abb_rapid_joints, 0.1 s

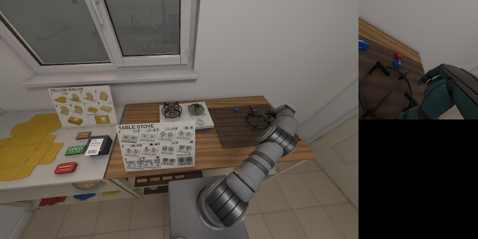R joints 57 63 12 48 5 26 -21, 507 -506 143, 11 -8 -99, 78 -62 14, 41, tips 13 3 104, 13 75 105, 5 37 62. Torso joints 585. Base. Head -6 49. Camera 18 149 755, 66 -6 -75, -10 -100 0
MoveAbsJ [57.4,63.5,11.7,48.0,5.0,25.9,-21.4], vmax, fine, tool0;
g_MoveTo 40.6;
Set_thumb [13.1,2.8,104.4];
Set_index [13.0,75.2,105.4];
Set_middle [5.2,36.6,62.4];
Set_torso [584.9];
Set_base [0.0,0.0,0.0];
Set_head [-5.7,48.8];

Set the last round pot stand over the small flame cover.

MoveAbsJ [57.0,63.8,11.1,48.3,4.9,24.7,-20.8], vmax, fine, tool0;
g_MoveTo 40.9;
Set_thumb [13.1,2.5,104.4];
Set_index [13.0,75.4,105.4];
Set_middle [5.2,36.7,61.7];
Set_base [0.0,-0.2,0.0];
